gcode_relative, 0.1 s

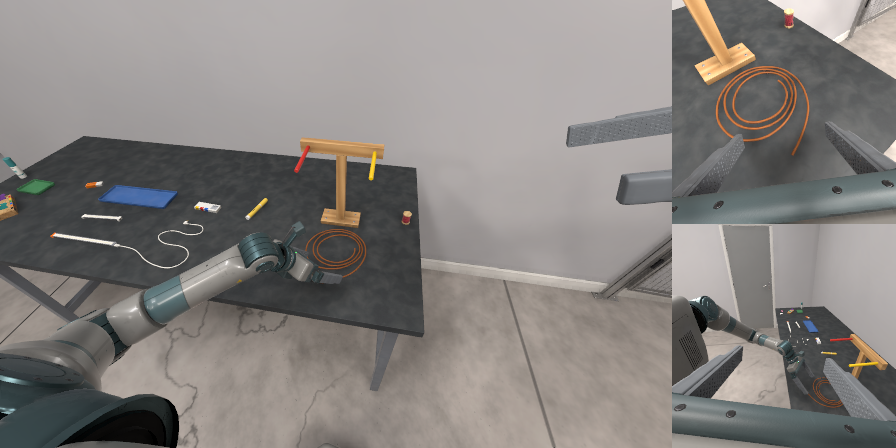R 445 -153 1421, -2 94 -34, 99 -3 -14, 128. L 582 222 909, 56 -30 -77, -41 -91 6, 128. Camera 133 25 1564, 68 22 -70, 31 -95 0

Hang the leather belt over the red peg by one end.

T2 G91 G1 X-0.3 Y-4.5 Z-3.2 A0.5 B-0.3 C-0.8 S128.0
